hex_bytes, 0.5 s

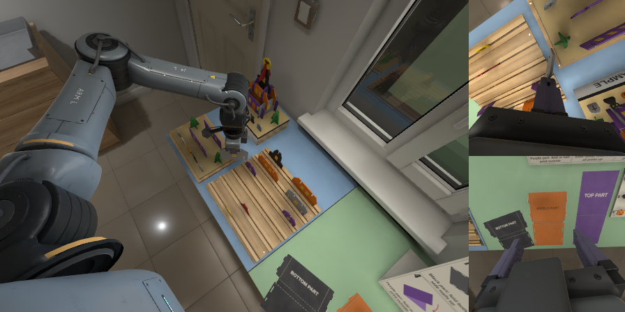R 415 583 -205, 0 100 0, 68 0 -74, 94. L -2 663 364, 0 100 0, 7 0 100, 3. Base. Head 47 63. Camera 837, 0 89 46, 100 0 0

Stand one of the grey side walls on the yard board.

800800800800800800000B0FA4E7B6806812394FFF800800800800800
